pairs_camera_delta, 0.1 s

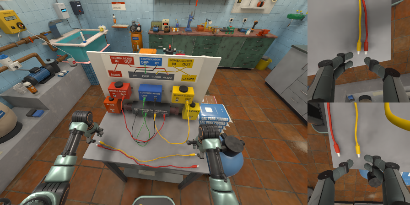R 268 296 677, 7 69 72, -2 -72 69, 25, tips 0 -22 146, 12 21 146, -12 20 146. L -379 235 734, -7 68 73, -38 66 -65, 26, tips 0 22 145, 12 -21 146, -12 -21 146. Base. Head 0 46. Camera 762, 0 -70 -72

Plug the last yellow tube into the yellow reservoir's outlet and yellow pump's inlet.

R: position x=+0 y=+0 z=+0 grip=-1 thumb thumb_x=+0 thumb_y=+0 thumb_z=+0 index index_x=+0 index_y=+0 index_z=+0 middle middle_x=+0 middle_y=+0 middle_z=+0 | L: position x=+5 y=+6 z=+3 rotation rx=-0.1 ry=+0.7 rz=+0.0 grip=-5 thumb thumb_x=+0 thumb_y=-5 thumb_z=+0 index index_x=+0 index_y=+4 index_z=+0 middle middle_x=+0 middle_y=+4 middle_z=+0 | base forward=+0 left=+0 turn_left=+0.0
